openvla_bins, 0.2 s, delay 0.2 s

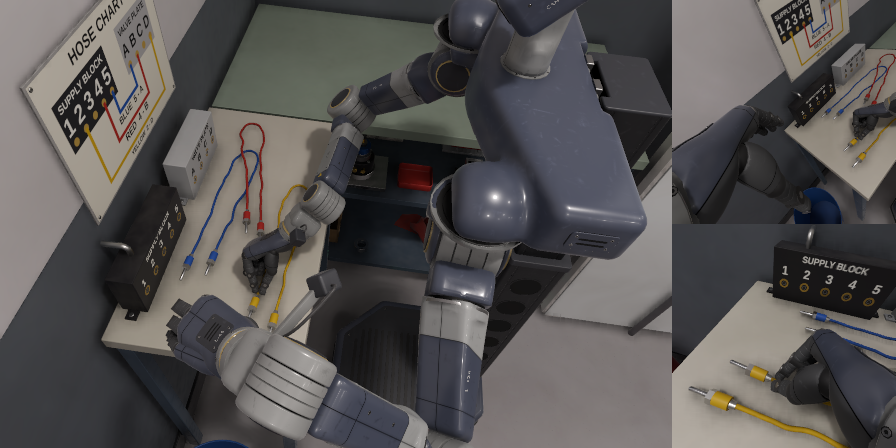R -165 135 1015, -13 92 38, -99 -16 6, 0, tips 17 38 126, 17 52 126, 6 44 68, -10 40 60, -21 40 54. L -136 142 621, -4 37 93, 84 52 -17, 96, tips 15 12 123, 21 -106 124, 4 -106 125, -13 -107 122, -28 -104 102. Base. Camera 909, 5 -61 -79

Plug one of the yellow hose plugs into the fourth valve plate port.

129 121 119 128 128 128 0 126 117 136 126 138 137 128 128 126 128 128 127 128 128 127 128 128 128 128 128 128 255 128 128 128 128 128 128 128 128 128 128 128 128 128 128 128 128 128 128
